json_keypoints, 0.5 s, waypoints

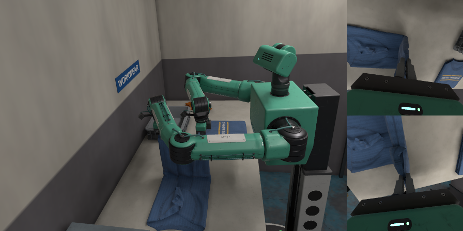R 396 -74 284, -2 -14 -99, -14 -98 14, 6. L 605 -98 295, -2 -14 -99, -13 -98 14, 5. Base. Camera 398 1161 1016, 10 -90 -43, -99 -7 -9
{"right": {"points": [398.8, -57.7, 403.2, 397.9, -61.1, 282.5, 394.4, -86.7, 286.1]}, "left": {"points": [607.0, -80.8, 413.5, 603.4, -109.8, 296.5, 606.5, -85.4, 293.0]}, "base": [0.0, 0.0, 0.000]}

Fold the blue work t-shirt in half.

{"right": {"points": [404.1, -96.0, 403.7, 402.7, -99.2, 283.0, 397.9, -125.4, 286.7]}, "left": {"points": [610.5, -127.7, 413.2, 606.0, -157.1, 296.2, 610.5, -131.4, 292.5]}, "base": [-8.6, 19.9, 0.045]}
